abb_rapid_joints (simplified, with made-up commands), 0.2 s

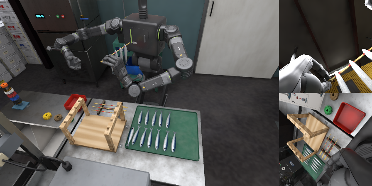R joints 48 70 -40 95 129 -70 90, 450 -254 309, -4 100 5, 38 6 -92, 16, tips 15 25 124, 15 69 125, 7 43 74, -10 40 66, -22 39 59. L joints 78 37 -92 82 49 73 46, 472 35 429, -3 -98 18, 7 -18 -98, 0, tips 15 -41 124, 20 -54 125, 4 -54 125, -12 -53 122, -27 -51 110. Torso joints 380. Base. Camera 1031 589 876, -61 -40 -68, -49 87 -7
T_ROB_R: MoveAbsJ [48.3,70.3,-40.3,95.3,128.8,-69.7,90.0], v10, fine, tool0;
T_ROB_R: g_MoveTo 16.4;
T_ROB_R: Set_thumb [14.9,24.7,124.1];
T_ROB_R: Set_index [14.9,68.8,125.4];
T_ROB_R: Set_middle [6.7,43.3,73.9];
T_ROB_R: Set_ring [-9.7,40.1,65.9];
T_ROB_R: Set_little [-21.5,38.8,59.5];
T_ROB_L: MoveAbsJ [78.0,37.5,-92.2,82.1,48.6,73.0,45.8], v10, fine, tool0;
T_ROB_L: g_MoveTo 0.0;
T_ROB_L: Set_thumb [14.9,-41.1,124.4];
T_ROB_L: Set_index [20.3,-54.3,125.5];
T_ROB_L: Set_middle [4.1,-54.1,124.8];
T_ROB_L: Set_ring [-12.0,-52.9,121.7];
T_ROB_L: Set_little [-27.1,-51.0,109.6];
Set_torso [379.9];
Set_base [0.0,0.0,0.0];

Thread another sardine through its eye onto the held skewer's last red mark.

T_ROB_R: MoveAbsJ [48.3,70.3,-40.3,95.3,128.8,-69.7,89.9], v10, fine, tool0;
T_ROB_R: g_MoveTo 16.3;
T_ROB_R: Set_thumb [15.0,24.6,123.8];
T_ROB_R: Set_index [14.7,69.1,125.3];
T_ROB_R: Set_middle [6.6,43.4,74.2];
T_ROB_R: Set_ring [-9.7,40.0,65.9];
T_ROB_R: Set_little [-21.3,38.8,59.5];
T_ROB_L: MoveAbsJ [74.9,40.3,-90.8,85.4,50.3,66.9,36.5], v150, fine, tool0;
T_ROB_L: Set_thumb [16.3,-66.1,112.6];
T_ROB_L: Set_index [19.8,-41.2,120.2];
T_ROB_L: Set_middle [4.5,-48.8,122.4];
T_ROB_L: Set_ring [-11.3,-47.7,119.5];
T_ROB_L: Set_little [-27.0,-50.9,109.6];
Set_base [0.1,-0.2,0.0];
